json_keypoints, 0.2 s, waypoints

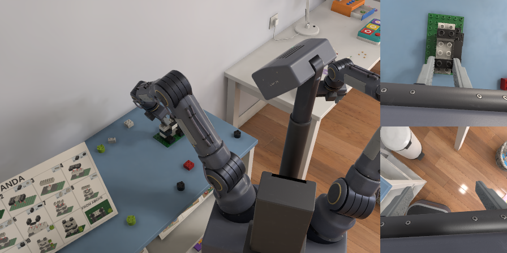R 509 -82 218, 37 13 -92, 33 -95 -1, 110. L 341 532 109, 37 -18 -91, -45 -89 0, 30. Base. Camera -766 27 1193, 69 24 -68, 30 -95 -3
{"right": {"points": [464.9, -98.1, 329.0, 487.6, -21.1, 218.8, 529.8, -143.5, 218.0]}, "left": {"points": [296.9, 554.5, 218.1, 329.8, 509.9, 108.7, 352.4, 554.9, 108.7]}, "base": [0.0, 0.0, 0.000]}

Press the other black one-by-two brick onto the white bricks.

{"right": {"points": [465.4, -97.6, 329.4, 488.1, -20.5, 219.3, 530.3, -142.9, 218.4]}, "left": {"points": [298.9, 553.4, 223.1, 337.9, 522.2, 113.5, 346.9, 540.0, 113.4]}, "base": [0.0, 0.1, 0.000]}
